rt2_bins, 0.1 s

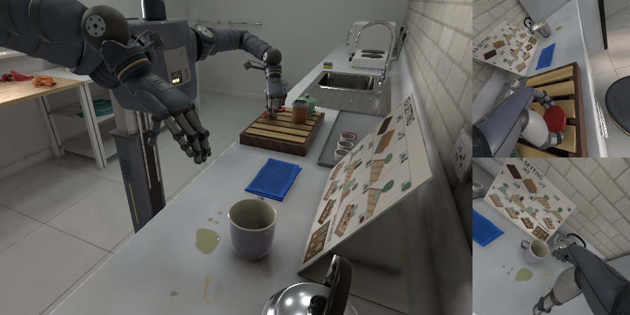R 388 -412 1125, 0 0 -100, 100 0 0, 96, tips 15 -12 123, 21 106 124, 4 106 125, -13 107 122, -28 104 102. L 367 243 965, -2 0 -100, -49 87 1, 52, tips 15 -13 125, 24 -79 126, 7 -80 125, -10 -42 56, -22 -42 51. Base. Camera 681 -808 1364, -35 80 -48, 92 40 0

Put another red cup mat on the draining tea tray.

0 128 128 128 128 128 128 0 128 128 128 128 128 128 128 128 128 128 128 128 128 128 128 128 128 126 128 128 128 157 128 132 128 128 126 128 128 126 129 128 127 128 128 128 128 128 128 128
